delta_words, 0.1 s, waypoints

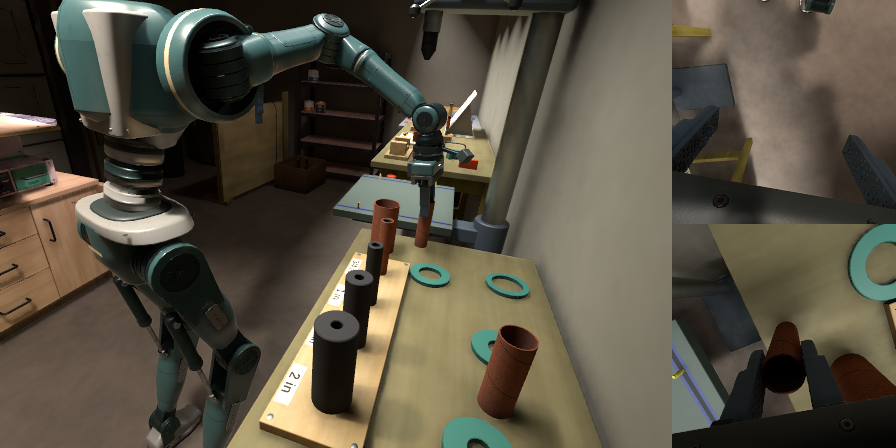R 235 310 769, 12 99 -7, -47 0 -88, 31. L -258 167 1060, 0 100 0, -81 0 59, 110. Base. Camera 408, 2 43 90, 100 -6 0

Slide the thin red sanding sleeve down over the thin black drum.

R left 10 up 70 near 20 tipaway 0 close 3 L right 0 B500500500
